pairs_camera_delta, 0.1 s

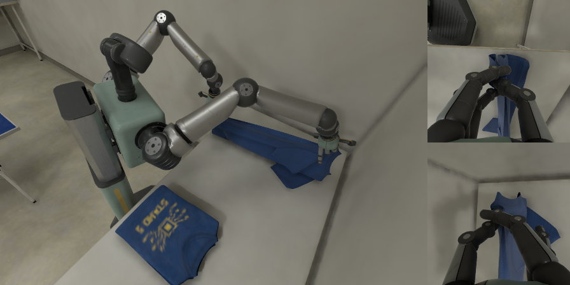R 529 22 972, 48 36 80, -36 91 -19, 0, tips 0 -5 143, 23 -20 135, 0 13 147, -23 77 145. L 1 -149 1193, -1 62 79, 58 -63 51, 0, tips 0 -4 140, 23 10 139, 0 -20 148, -23 6 142. Base. Camera 942, 7 -67 -74

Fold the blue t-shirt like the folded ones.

R: position x=-4 y=+21 z=+2 rotation rx=-1.6 ry=-0.1 rz=+1.3 grip=-1 thumb thumb_x=+0 thumb_y=+25 thumb_z=-18 index index_x=+0 index_y=+0 index_z=+0 middle middle_x=+0 middle_y=-29 middle_z=-14 ring ring_x=+0 ring_y=+1 ring_z=-1 | L: position x=+1 y=+8 z=+1 rotation rx=+1.6 ry=+0.7 rz=-0.5 thumb thumb_x=+0 thumb_y=-18 thumb_z=-14 index index_x=+0 index_y=+0 index_z=-1 middle middle_x=+0 middle_y=+24 middle_z=-9 ring ring_x=+0 ring_y=+7 ring_z=-4 | base forward=+0 left=+0 turn_left=+0.0
